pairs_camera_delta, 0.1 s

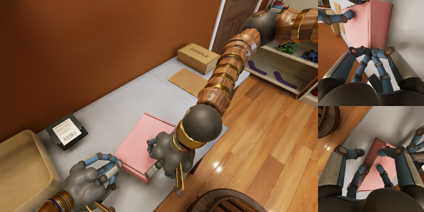R 6 206 522, -30 60 74, -66 -69 29, 59, tips 0 -39 179, 39 1 179, 0 39 179, -41 1 180. L -162 209 523, 37 -13 92, 42 91 -4, 9, tips 0 15 179, 16 0 179, 1 -14 179, -15 0 179. Base. Camera 623, -1 -64 -77

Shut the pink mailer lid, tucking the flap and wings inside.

R: position x=+1 y=+2 z=+1 rotation rx=-0.4 ry=+2.5 rz=-2.0 grip=-1 thumb thumb_x=+0 thumb_y=+1 thumb_z=+0 index index_x=+0 index_y=-1 index_z=+0 middle middle_x=-1 middle_y=-1 middle_z=+0 ring ring_x=+2 ring_y=-1 ring_z=+0 | L: position x=+3 y=+6 z=+7 rotation rx=-1.0 ry=+0.0 rz=+0.5 grip=-9 thumb thumb_x=+0 thumb_y=+0 thumb_z=+0 index index_x=+2 index_y=+14 index_z=+1 middle middle_x=-6 middle_y=+5 middle_z=-2 ring ring_x=-1 ring_y=+1 ring_z=+1 | base forward=+0 left=+0 turn_left=+0.0
